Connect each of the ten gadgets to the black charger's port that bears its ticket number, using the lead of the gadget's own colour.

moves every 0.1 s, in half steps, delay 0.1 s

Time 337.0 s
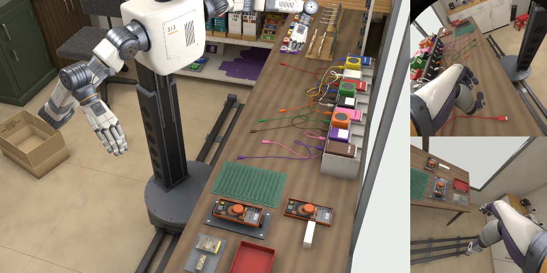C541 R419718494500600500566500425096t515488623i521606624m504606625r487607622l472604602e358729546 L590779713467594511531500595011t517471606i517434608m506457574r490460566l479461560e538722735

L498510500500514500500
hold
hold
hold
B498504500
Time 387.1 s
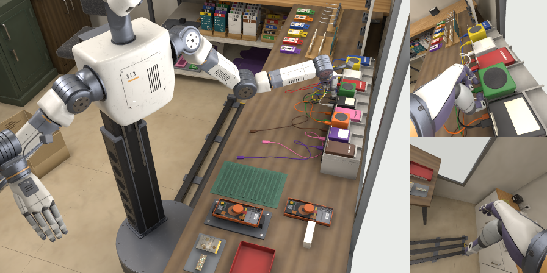C541 R390718420500600500566500425096t515488623i521606624m504606625r487607622l472604602e329729472 L630785628527595485475492403011t516472606i517434607m507457571r490460561l478461555e528752607

L460474500500530500500
L449476493500544500500l500500503
L436478482500560498500
L427482473500572498500
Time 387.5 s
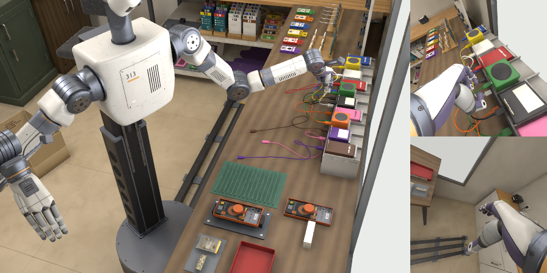C541 R390718420500600500566500425096t515488623i521606624m504606625r487607622l472604602e329729472 L622780628524595480456492410011t517472606i517434607m507457574r490460565l478460558e520757613

L424488465500578498500l501500501
L426494459500580498500m500500501e425510558
L427500455500580498500e431504557
L431506453500580498500e441498550
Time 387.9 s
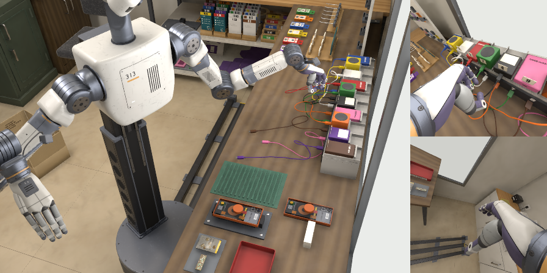C541 R390718420500600500566500425096t515488623i521606624m504606625r487607622l472604602e329729472 L607777621512595471417494445011t517472606i517434607m507457574r490460566l479461560e504762623

L433508450498580498500
L435512448496580498500
L434516446496580498500
L434518446496580498500
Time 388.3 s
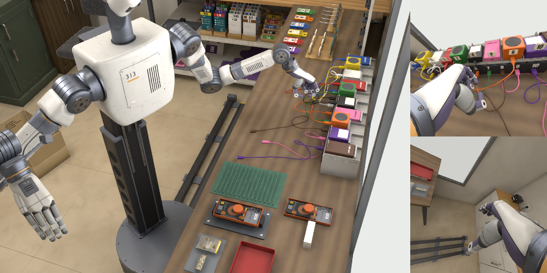C541 R390718420500600500566500425096t515488623i521606624m504606625r487607622l472604602e329729472 L592778611496595469400495499011t517472606i517434607m507457574r490460566l479461560e493761633

L438520446496578498500
L438526446496580500500
L440528446496580500500
L440530444496580500500
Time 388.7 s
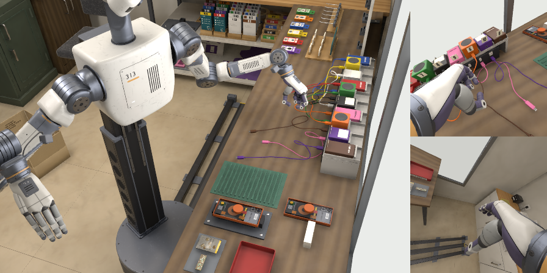C541 R390718420500600500566500425096t515488623i521606624m504606625r487607622l472604602e329729472 L578782600481595474415497553011t517472606i517434607m507457574r490460566l479461560e490758638

L442534443496580500500
L444538445498580500500e536494494
L449544449498578500500e541496486
L453548452496574502500
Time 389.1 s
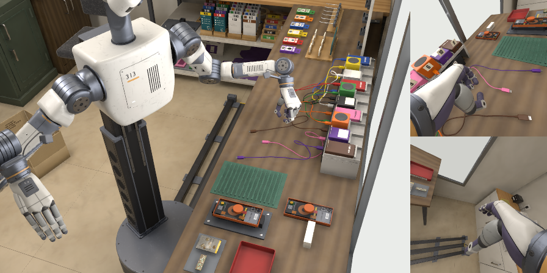C541 R390718420500600500566500425096t515488623i521606624m504606625r487607622l472604602e329729472 L565789589470594488458498591011t517472606i517434607m507457574r490460566l479461560e495756639

L462548462496564502500
L473546472498552502500
L484538485500536500500
L493528493500522500500
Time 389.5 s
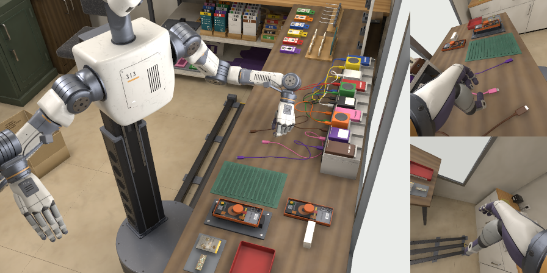C541 R390718420500600500566500425096t515488623i521606624m504606625r487607622l472604602e329729472 L557799581466594501503500600011t517472606i517434607m507457574r490460566l479461560e503755636

L498516498
hold
L500500500500500500500
hold
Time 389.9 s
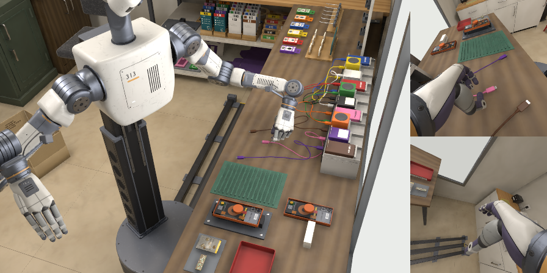C541 R390718420500600500566500425096t515488623i521606624m504606625r487607622l472604602e329729472 L556803580466594505514500599011t517472606i517434607m507457574r490460566l479461560e506755634

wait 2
L486514501
L474528505
L470534505
L478528502
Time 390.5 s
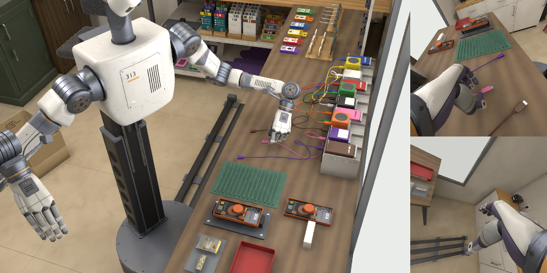C541 R390718420500600500566500425096t515488623i521606624m504606625r487607622l472604602e329729472 L553806581466594505514500599011t517472606i517434607m507457574r490460566l479461560e503756635

L488524501
L494518501
L500514500
L500512500
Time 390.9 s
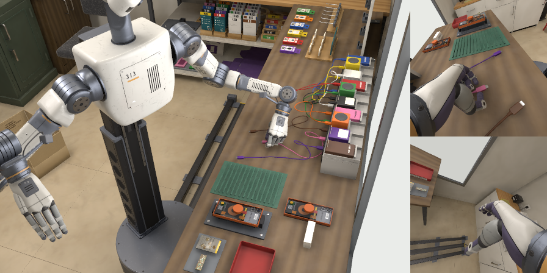C541 R390718420500600500566500425096t515488623i521606624m504606625r487607622l472604602e329729472 L550811581466594505514500599011t517472606i517434607m507457574r490460566l479461560e501757635

L500510500
L500508500
hold
hold
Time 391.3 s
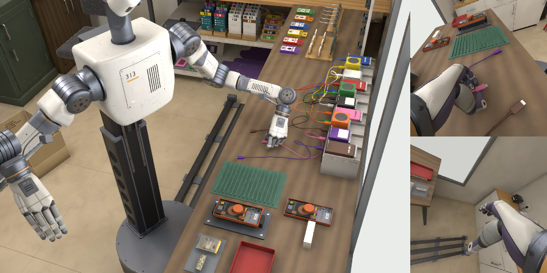C541 R390718420500600500566500425096t515488623i521606624m504606625r487607622l472604602e329729472 L550812581466594505513500599011t518472606i518435607m507457574r490460566l479461560e501757634

hold
Lt499495501i500504501
hold
Li501505500
Li501505500
L500504502t500498500i501505500
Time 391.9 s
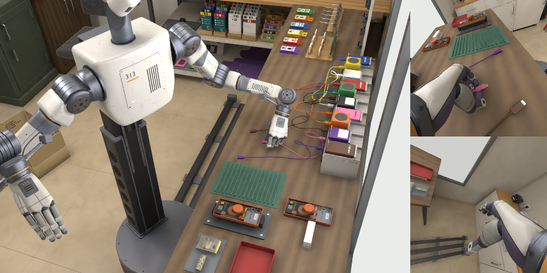C541 R390718420500600500566500425096t515488623i521606624m504606625r487607622l472604602e329729472 L550812581466594505513500599005t518468606i518438608m507457574r490460566l479461560e501757634

Lt499502500i500505500
Lt500501499i500501499
Lt500498498i500503498m500500498r500500499l500500499
Lt501493497i501505497m500500497r500500497l500500497
